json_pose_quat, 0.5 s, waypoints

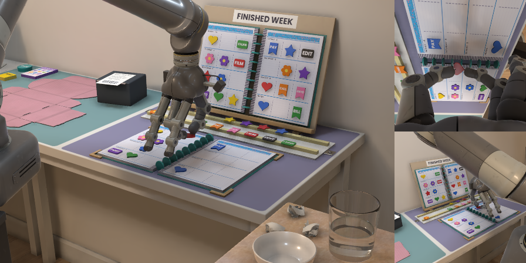R 396 -356 55, -1 1 -100, -91 41 1, 19, tips 0 -24 158, 30 110 168, 0 18 160, -30 110 168. Base. Camera -916 -667 589, 91 20 -36, 21 -98 -2
{"arm": {"position": [0.396, -0.356, 0.055], "rotation": [0.002, 0.545, -0.839, -0.007], "gripper": 0.019, "thumb": [0.000, -0.024, 0.158], "index": [0.030, 0.110, 0.168], "middle": [0.000, 0.018, 0.160], "ring": [-0.030, 0.110, 0.168]}, "base": [0.000, 0.000, 0.000]}

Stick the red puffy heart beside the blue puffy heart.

{"arm": {"position": [0.340, -0.379, 0.020], "rotation": [0.007, 0.544, -0.839, -0.011], "gripper": 0.004, "thumb": [0.000, -0.021, 0.157], "index": [0.030, 0.111, 0.167], "middle": [0.000, 0.015, 0.159]}}
